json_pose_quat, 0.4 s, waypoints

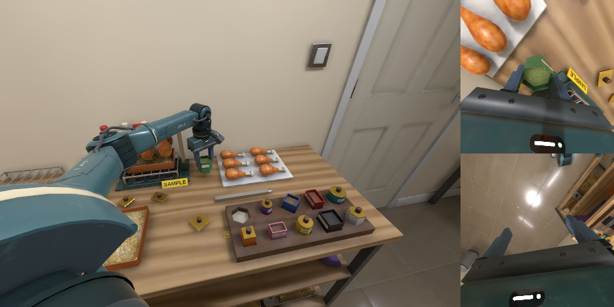R 330 -399 330, 0 0 -100, 0 100 0, 110. L 537 474 73, -1 0 -100, -97 25 1, 51. Base. Head 34 34. Camera 102 50 524, 68 46 -57, 56 -83 0
{"right": {"position": [0.330, -0.399, 0.330], "rotation": [0.000, 0.000, 1.000, 0.000], "gripper": 0.110}, "left": {"position": [0.537, 0.474, 0.073], "rotation": [0.004, 0.613, -0.790, -0.002], "gripper": 0.051}, "base": [0.000, 0.000, 0.000], "head": [0.599, 0.602]}

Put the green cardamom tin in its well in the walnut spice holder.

{"right": {"position": [0.330, -0.399, 0.331]}, "left": {"position": [0.513, 0.419, 0.121], "rotation": [0.002, 0.564, -0.826, -0.002], "gripper": 0.041}}
